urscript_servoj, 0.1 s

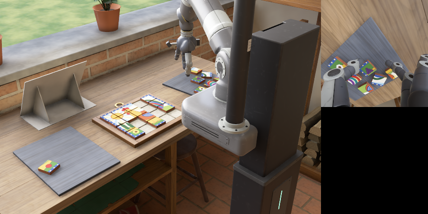R joints 23 59 -17 69 0 64 -24, 640 -365 75, -1 1 -100, 82 -58 -1, 61, tips 0 -43 176, 30 123 159, 0 41 178, -30 125 157. Torso joints 820. Base. Camera -650 971 906, 65 -58 -49, -67 -74 -2
servoj([0.3957, 1.0375, -0.2943, 1.1979, 0.0064, 1.1228, -0.4253])
rq_move(152)
set_thumb([0.000, -0.043, 0.176])
set_index([0.030, 0.123, 0.159])
set_middle([0.000, 0.041, 0.178])
set_ring([-0.030, 0.125, 0.157])
set_torso([0.820])
set_base([0.000, 0.000, 0.0000])

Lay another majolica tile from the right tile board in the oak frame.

servoj([0.4296, 1.1575, -0.3780, 0.9833, 0.0551, 1.2509, -0.1623])
rq_move(151)
set_index([0.030, 0.126, 0.156])
set_ring([-0.030, 0.124, 0.157])
set_base([0.000, 0.000, 0.0003])
